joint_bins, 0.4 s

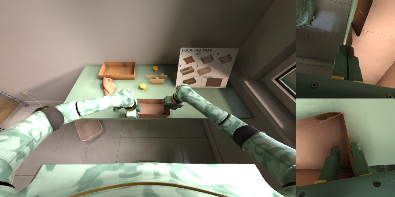R joints 37 28 -50 92 73 -91 -107, 473 -130 806, 15 25 -96, -1 -97 -26, 22. L joints 54 28 -81 95 81 -86 -1, 417 74 799, 2 -18 -98, 100 -2 3, 0. Torso joints 366. Base. Head 0 54. Camera 129 0 1393, 58 0 -81, 0 -100 0

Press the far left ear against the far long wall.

138 106 112 116 112 89 161 16 128 128 128 127 128 129 127 0 129 128 128 128 128 128
